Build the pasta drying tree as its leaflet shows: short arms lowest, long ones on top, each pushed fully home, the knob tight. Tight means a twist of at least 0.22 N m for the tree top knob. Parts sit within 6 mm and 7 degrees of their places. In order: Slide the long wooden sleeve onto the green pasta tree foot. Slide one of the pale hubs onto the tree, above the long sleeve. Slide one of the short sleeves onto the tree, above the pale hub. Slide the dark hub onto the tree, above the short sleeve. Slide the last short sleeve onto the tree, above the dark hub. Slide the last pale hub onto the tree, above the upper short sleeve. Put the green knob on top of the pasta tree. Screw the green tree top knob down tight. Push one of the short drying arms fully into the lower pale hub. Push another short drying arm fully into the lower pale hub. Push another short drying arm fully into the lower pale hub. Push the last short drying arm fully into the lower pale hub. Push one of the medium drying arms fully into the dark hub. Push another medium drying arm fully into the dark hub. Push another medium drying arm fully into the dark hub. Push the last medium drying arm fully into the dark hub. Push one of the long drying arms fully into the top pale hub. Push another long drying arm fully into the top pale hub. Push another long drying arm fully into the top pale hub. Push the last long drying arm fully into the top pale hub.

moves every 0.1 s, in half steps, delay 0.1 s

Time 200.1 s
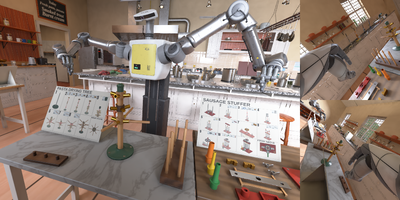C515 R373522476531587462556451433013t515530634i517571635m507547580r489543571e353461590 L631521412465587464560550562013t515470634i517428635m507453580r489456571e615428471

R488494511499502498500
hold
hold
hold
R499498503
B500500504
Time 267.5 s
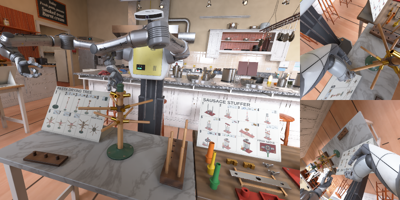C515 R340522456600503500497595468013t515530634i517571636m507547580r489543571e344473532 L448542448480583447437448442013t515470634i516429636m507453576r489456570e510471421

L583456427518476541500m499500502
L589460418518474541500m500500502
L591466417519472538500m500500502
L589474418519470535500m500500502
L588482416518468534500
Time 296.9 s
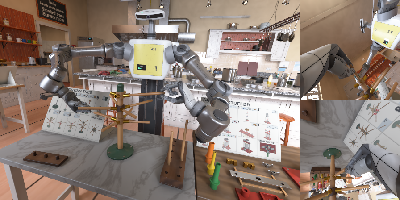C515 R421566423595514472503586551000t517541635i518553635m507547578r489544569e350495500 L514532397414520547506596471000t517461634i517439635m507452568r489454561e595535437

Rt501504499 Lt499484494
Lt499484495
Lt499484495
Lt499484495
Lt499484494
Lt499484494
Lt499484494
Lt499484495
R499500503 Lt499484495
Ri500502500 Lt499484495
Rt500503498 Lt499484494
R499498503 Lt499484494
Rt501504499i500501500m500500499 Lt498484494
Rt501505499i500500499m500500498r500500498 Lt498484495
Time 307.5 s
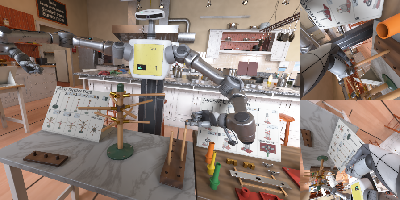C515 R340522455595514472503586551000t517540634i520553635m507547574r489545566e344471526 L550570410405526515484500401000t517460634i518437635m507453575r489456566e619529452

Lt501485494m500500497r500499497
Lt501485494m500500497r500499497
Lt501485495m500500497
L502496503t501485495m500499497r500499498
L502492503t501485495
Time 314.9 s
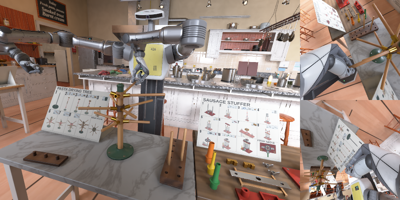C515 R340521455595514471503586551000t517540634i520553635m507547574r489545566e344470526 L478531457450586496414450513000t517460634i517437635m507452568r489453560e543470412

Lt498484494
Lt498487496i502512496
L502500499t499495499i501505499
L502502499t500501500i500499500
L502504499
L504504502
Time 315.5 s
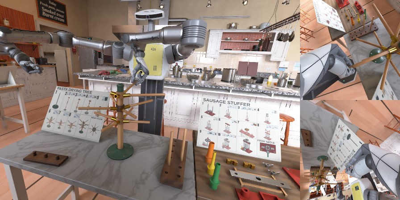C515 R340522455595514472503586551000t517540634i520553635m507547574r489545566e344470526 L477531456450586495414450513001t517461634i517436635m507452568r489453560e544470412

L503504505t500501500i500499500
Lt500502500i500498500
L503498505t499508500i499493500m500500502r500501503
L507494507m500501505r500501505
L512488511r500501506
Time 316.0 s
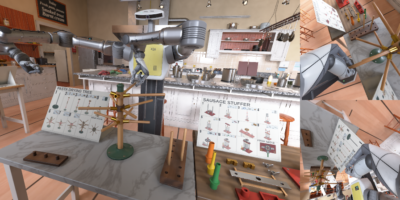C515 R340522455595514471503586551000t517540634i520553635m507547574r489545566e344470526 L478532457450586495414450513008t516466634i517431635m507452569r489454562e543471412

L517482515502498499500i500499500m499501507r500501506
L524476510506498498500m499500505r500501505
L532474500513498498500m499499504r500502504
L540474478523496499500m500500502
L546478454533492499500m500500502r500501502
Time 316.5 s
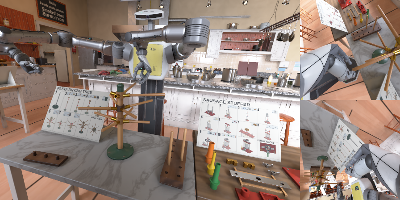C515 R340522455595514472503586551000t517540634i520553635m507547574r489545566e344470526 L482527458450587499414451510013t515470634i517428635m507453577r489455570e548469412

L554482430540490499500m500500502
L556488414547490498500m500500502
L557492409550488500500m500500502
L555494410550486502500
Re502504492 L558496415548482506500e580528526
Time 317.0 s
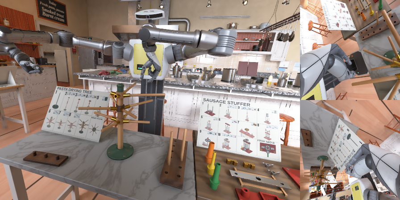C515 R340521455595514471503586551000t517540634i520553635m507547574r489545566e344470526 L495523441451583527413453484013t515470634i517428635m507453579r489456572e578478414

L559502419547480509500e570512525
L562504424545476513500
L562506427543474514500
L560508431543474517500
L559510434543474517500
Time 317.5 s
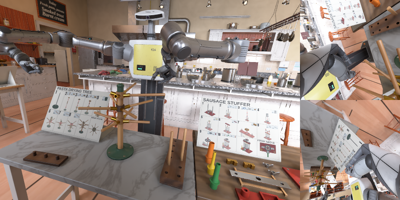C515 R340521455595514471503586551000t517540634i520553635m507547574r489545566e344470526 L509522421437562548423460450013t515470634i517428635m507453580r489456572e597485421

L560512435543472517500
L558516436540472516500
L556528443536470517500
L554540451534466518500
L552558460528462517500
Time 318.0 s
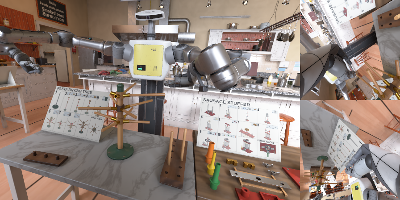C515 R340522455595514471503586551000t517540634i520553635m507547574r489545566e344470526 L524526403416530545447476419013t515470634i517428635m507453580r489456572e604499427

L550570466526458516500
L544582473521454517500e529560539
L544590475518452517500
L541590479517452515500
L540586480516454513500
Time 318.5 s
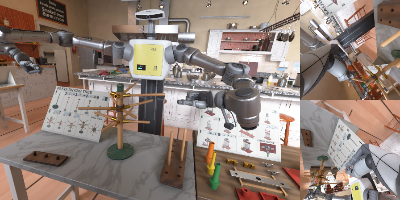C515 R340521455595514472503586551000t517540634i520553635m507547574r489545566e344470525 L536545392401509514485489402013t515470634i517428635m507453580r489456572e612515438

L533574485512462511500
L525560488509468510500
L514540493507478507500
Ri500502500 L509524496505486504500
hold
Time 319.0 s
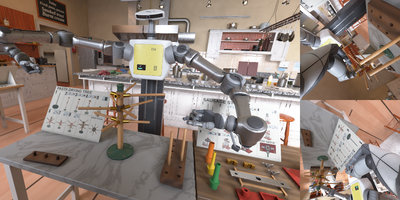C515 R340521455595514471503586551000t517540634i520553635m507547574r489545566e344470525 L542559388401500487513499401013t515470634i517428635m507453580r489456572e615524445

L501504502
hold
hold
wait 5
L499498503
hold
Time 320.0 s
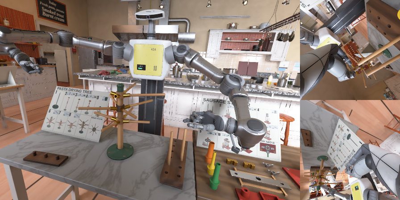C515 R340522455595514472503586551000t517540634i520553635m507547574r489545566e344470525 L543561387401500485515500401013t515470634i517428635m507453580r489456572e615525445

hold
hold
L501504502
L501510502
Ri500503500 L498520501
Ri500503500 L498528501
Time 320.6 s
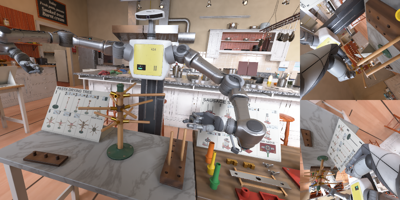C515 R340522455595514472503586551000t517540634i520553635m507547574r489545566e344470525 L542562387401500485515500401013t515470634i517428635m507453580r489456572e613527445

Ri500503500 L498532501
Ri500503500 L501532502t500499500
Ri500502500 L501526502t501498500i500503500
L501516502t500495499r500500499
L501506502t500499500i499499500r500500499
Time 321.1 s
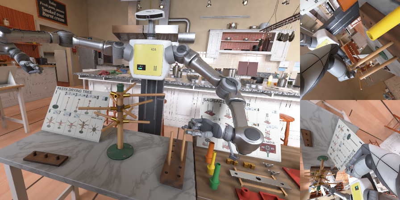C515 R340522455595514472503586551000t517540634i520553635m507547574r489545566e344470525 L542570387401500485515500401011t515468634i517429635m507453580r489456572e609531444

Li500501500r499500500
Lt500497499i500504499m500500499r500500499
Lt500500501i500500501m500499500r500500501
Lt500499500i500502500m500499500
Lt500498501i500503501m500500501r500500501
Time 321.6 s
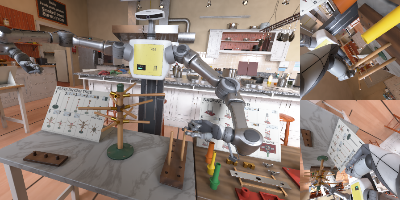C515 R340522455595514472503586551000t517540634i520553635m507547574r489545566e344470525 L542571387401500485515500401008t516466634i517431635m507453580r489457571e609531444

Lt501495500i500505500
Ri500503500 Li501505500
Ri500503500 Lt501495500i501506500
Ri500503500 Lt501496500i501506500
Ri500503500 Lt500497499i500504499
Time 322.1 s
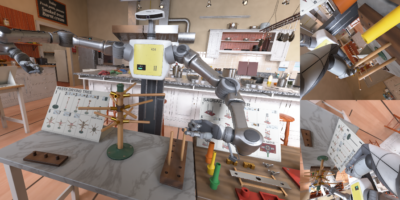C515 R340522455595514472503586551000t517540634i520553635m507547574r489545566e344470525 L542571387401500485515500401001t516462635i517437636m507453581r489456572e609531444

Ri500503500 Lt501490496i501510496m500500497r500500497
Ri500502500 Lt502484493i503515493
Lt502483494i503516494m500500496r500500497
Lt502483494i503516494m500500497r500500497
L502500503t501483495m500500497r500500497
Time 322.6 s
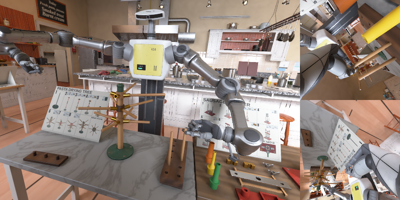C515 R340522455595514472503586551000t517540634i520553635m507547574r489545566e344470525 L542571387401500485515500401000t517460634i518438635m507453576r489456568e609531444

Lt501484495m500500497r500500497
Lt502484495m500500497r500499497
L501500502t502484494m500500497r500499497
Lt502484494m500500497r500499497
Lt502484494m500500497r500499497
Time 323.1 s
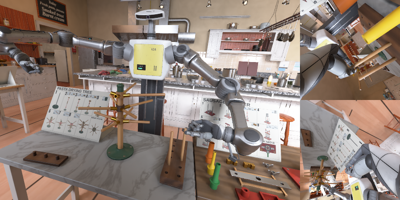C515 R340522455595514472503586551000t517540634i520553635m507547574r489545566e344470525 L542571387401500485515500401000t517460634i518438636m507453572r489455563e609531444

Lt502484494m500500497
L501494502t502484494m500499497r500499498
L501486502t502484494r500499499
L501472502t502484494
L501458502t502484494
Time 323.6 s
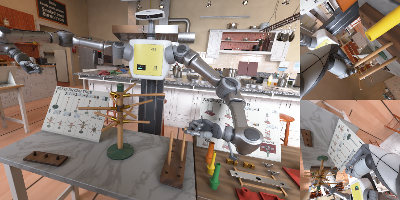C515 R340522455595514472503586551000t517540634i520553635m507547574r489545566e344470525 L542569387401500485515500401000t517460634i518438636m507452568r489454560e610530444

L497440499503498498500t502484494i502517493
L492426496506496494500e529454497
L479416490512494485500
L469408482517492479500
L455400473523490470500
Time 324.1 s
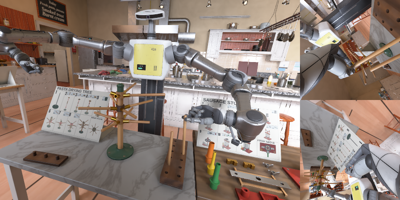C515 R340521455595514472503586551000t517540634i520553635m507547574r489545566e344470525 L537550384403512481520506402000t517460634i518438635m507452568r489454560e618517444

L444398468529486464500
L434402463532484462500
L425412461534482460500
L413430460538480463500
L403450460537478465500
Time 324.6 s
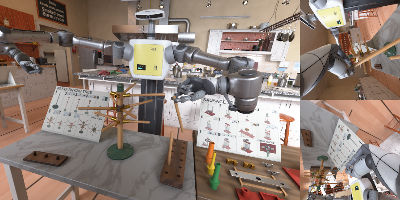C515 R340522455595514472503586551000t517540634i520553635m507547574r489545566e344470525 L522530375414546477536521409000t517460634i518438635m507452568r489454560e616501437

L392470457538476467500
L383484456539474469500
L379494456539474471500e389468435
L377496457538474474500
L375498461539474479500
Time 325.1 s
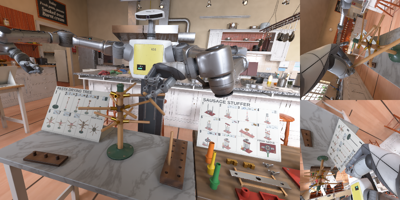C515 R340522455595514472503586551000t517540634i520553635m507547574r489545566e344470526 L491526363438577484564538433000t517460634i518438635m507452568r489454560e589490418

L374502464539472483500
L378508469537472487500
L384508475533474492500
L400508481528476495500
L423506487522480497500
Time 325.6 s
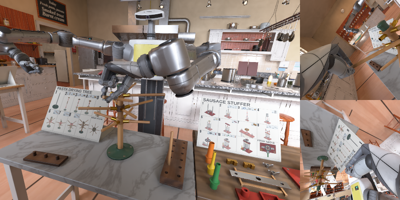C515 R340522455595514471503586551000t517540634i520553635m507547574r489545566e344470526 L463528356448585498579547460000t517460634i518438635m507452568r489454560e563490412

L451504492513486498500
L472502497507492500500
hold
L499500503
hold
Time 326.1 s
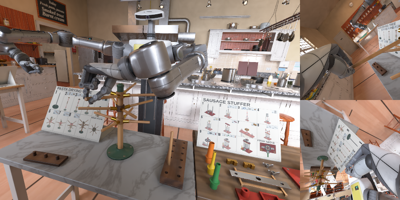C515 R340522455595514471503586551000t517540634i520553635m507547574r489545566e344470526 L453529354449586502582549472000t517460634i518438635m507452568r489454560e549492412

hold
hold
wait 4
L506498506
hold
hold
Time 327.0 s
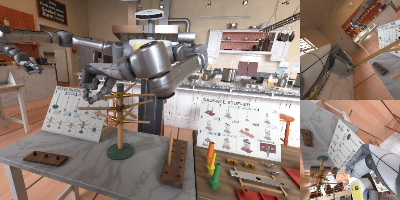C515 R340522455595514472503586551000t517540634i520553635m507547574r489545566e344470526 L453529354449586502582549472000t517460634i518438635m507452568r489454560e549492412

hold
L503498505501498502500
L503500508501496502500
L503502508503494501500
L503500505503494501500
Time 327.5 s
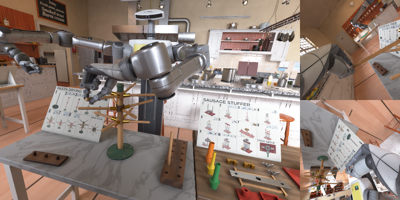C515 R340522455595514472503586551000t517540634i520553635m507547574r489545566e344470526 L453530355449586502583550474000t517460634i518438635m507452568r489454560e552493412

L503500505
hold
hold
hold
hold
hold
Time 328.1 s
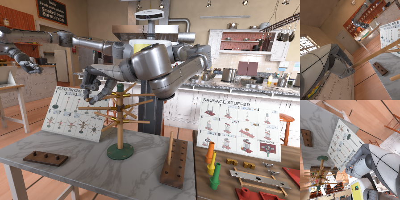C515 R340522455595514472503586551000t517540634i520553635m507547574r489545566e344470526 L453530355449586502583550476000t517460634i518438635m507452568r489454560e553493412

hold
L504498507
L504498509498500501500
L504498509
L504498509
L503498508
hold
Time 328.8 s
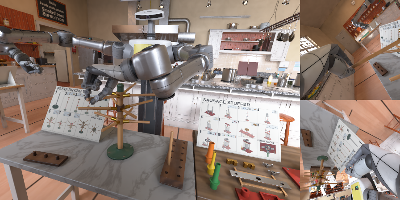C515 R340522455595514472503586551000t517540634i520553635m507547574r489545566e344470526 L453530356448586501583550475000t517460634i518438635m507452568r489454560e555493412

hold
hold
hold
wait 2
Lt505483494i502516494
hold
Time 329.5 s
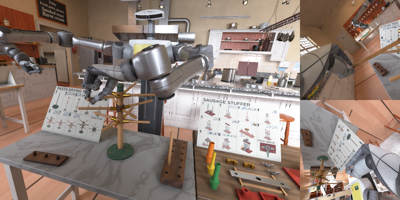C515 R340522455595514472503586551000t517540634i520553635m507547574r489545566e344470526 L453530356448586501583550475000t517460634i518438635m507452568r489454560e555493412

Lt505483494
Lt504483494
Ri500503500 L503498505t504483494
Ri500503500 L504498509t504483494
Ri500503500 L507500514t504483494
L509502520t504483494
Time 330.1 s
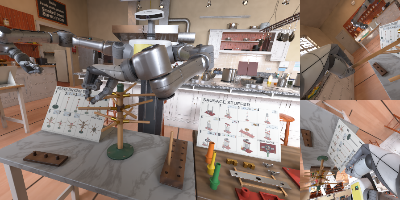C515 R340522455595514472503586551000t517540634i520553635m507547574r489545566e344470526 L453530357448586501583550475000t517460634i518438635m507452568r489454560e556493412

L508502523t504483494
L508500523500500500500t504483494
L509500520t504483494
L506500515t504483494
Ri500503500 L504500509t504483494
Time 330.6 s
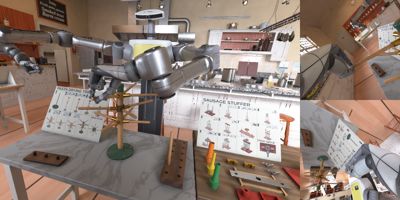C515 R340522455595514472503586551000t517540634i520553635m507547574r489545566e344470526 L455531362448586501583550475000t517460634i518438635m507452568r489454560e562492412

Ri500502500 Lt504483494
Lt505483494
Lt505483494
Lt504485495i502514495
L503500505t502493498i501507498
L503502505t500501500i501500500
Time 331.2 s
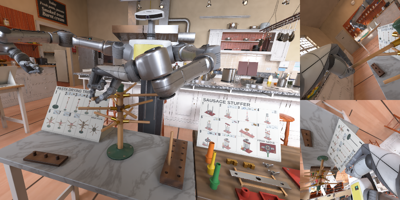C515 R340522455595514472503586551000t517540634i520553635m507547574r489545566e344470526 L455531362448586501583550475000t517460634i517438635m507452568r489454560e563492412

L503504505i500499500
L503504505t500501500
L504504502i500499500
Lt500502500i500498500
L503498501t499506500i499494500m500500502r500501502
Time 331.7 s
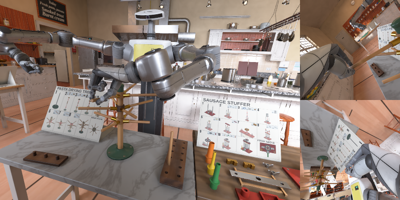C515 R340522455595514472503586551000t517540634i520553635m507547574r489545566e344470526 L455532362448586501583550475003t516463634i517436636m507452568r489454560e562493412

L503492498t499507500i499493500r500501505
L506486491i499495500m500501507r500501506
L510478483m500501504r500501506
L522474483506500501500m500501508r500501505
L535472488512500504500r500501504
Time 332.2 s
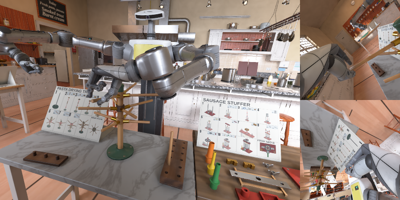C515 R340522455595514472503586551000t517540634i520553635m507547574r489545566e344470526 L455530360448586501583550475013t515469634i516429636m507453573r489455566e561492412

L553478500522500507500m500500506r500501503
L568486512528498510500
L582498522538494513500
L592508529545490513500
L594516533549486512500
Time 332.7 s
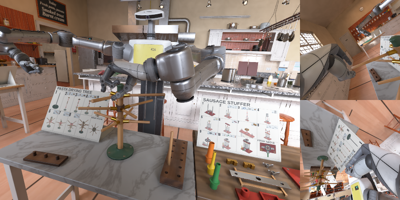C515 R340522455595514472503586551000t517540634i520553635m507547574r489545566e344470526 L471526362442579520579561492013t515470634i516429636m507453580r489457571e576495414

L591518531549482512500
L588520527549480512500e582530536
L587520526549478512500
L586524524550476510500
L583528523550476510500
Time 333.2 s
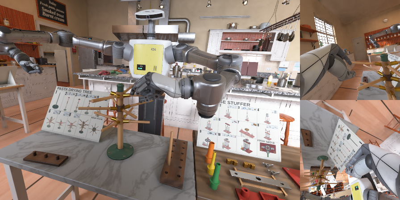C515 R340522455595514472503586551000t517540634i520553635m507547574r489545566e344470526 L491529369430561537571564529013t515470634i516429636m507453580r489457571e595501422

L579532524547474509500
L573540523545470506500
L563548522544468504500
L557556520543466503500
L551560519542466501500
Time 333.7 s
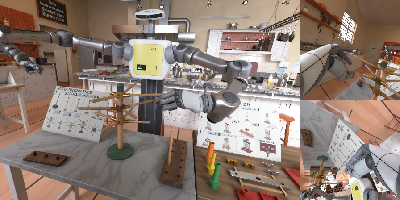C515 R340521455595514471503586551000t517540634i520553635m507547574r489545566e344470525 L511539374416538538553544573013t515470634i516429636m507453580r489457571e618509440

L548562518540466499500
L546562517540466499500
L546560517539466498500
L540552516535470498500
L532542515528476498500
